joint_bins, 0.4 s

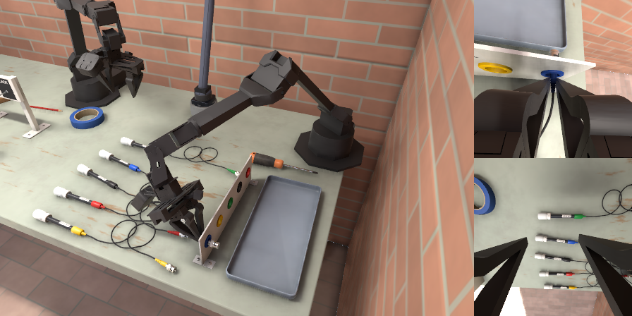R joints 58 20 66 0 99 56, 291 -93 205, -5 -7 -100, -4 100 -7, 66. L joints 35 46 59 -37 86 -46, 555 269 56, 23 56 -79, 96 -3 26, 7. Camera 935 519 628, -72 -30 -62, -38 92 0

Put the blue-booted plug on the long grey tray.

128 128 128 128 128 128 255 128 128 128 128 129 128 86
